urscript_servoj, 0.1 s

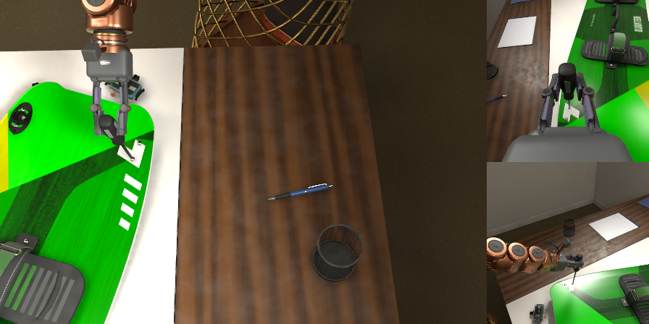R joints -31 13 17 21 65 5 76, 751 303 214, 62 59 -51, 67 -74 -3, 27. Torso joints 520. Camera 954 839 1082, -32 -33 -89, -69 72 -1
servoj([-0.5395, 0.2201, 0.3046, 0.3713, 1.1356, 0.0797, 1.3186])
rq_move(184)
set_torso([0.520])

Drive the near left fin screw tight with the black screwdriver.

servoj([-0.7585, 0.1898, 0.4490, 0.3704, 1.1218, -0.0346, 1.2416])
rq_move(252)
